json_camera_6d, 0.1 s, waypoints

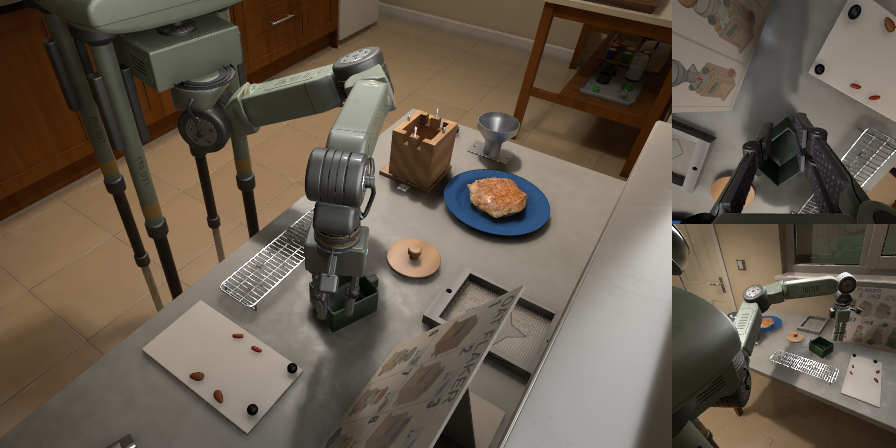R 1 124 777, -1 74 67, -99 -11 11, 27. Base. Camera 711, 1 -74 -67
{"arm": {"position": [0.001, 0.124, 0.777], "rotation": [-0.160, 0.665, -0.729, -0.987, -0.112, 0.115], "gripper": 0.027}, "base": [0.000, 0.000, 0.000]}

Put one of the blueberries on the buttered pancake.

{"arm": {"position": [-0.048, 0.160, 0.749], "rotation": [-0.224, 0.654, -0.723, -0.975, -0.154, 0.162], "gripper": 0.027}, "base": [0.000, 0.000, 0.000]}
